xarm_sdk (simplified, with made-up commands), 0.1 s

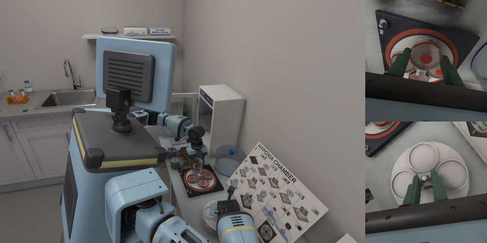R 395 -239 71, 37 45 -81, 76 -65 -2, 22. L 483 70 63, -3 -15 -99, 96 -27 1, 58. Base. Camera -72 -628 850, 47 74 -49, 85 -53 2
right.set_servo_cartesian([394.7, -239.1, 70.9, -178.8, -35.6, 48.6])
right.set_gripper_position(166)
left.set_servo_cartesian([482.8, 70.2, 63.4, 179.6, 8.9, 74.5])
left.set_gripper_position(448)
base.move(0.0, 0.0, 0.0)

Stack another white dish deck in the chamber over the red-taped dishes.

right.set_servo_cartesian([394.6, -239.0, 69.9, -178.6, -35.5, 48.5])
right.set_gripper_position(104)
left.set_servo_cartesian([482.5, 65.7, 59.4, 179.5, 8.9, 74.4])
left.set_gripper_position(411)
